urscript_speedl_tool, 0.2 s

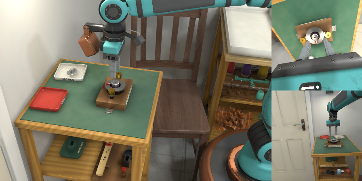R -53 568 849, 0 100 0, -17 0 -98, 40. Camera 1523, 2 61 79, 100 -3 0

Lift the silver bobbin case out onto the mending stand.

speedl(in_tool([0.000, -0.034, 0.076, 0.00, 0.00, 0.04]), a=5)
rq_move(163)
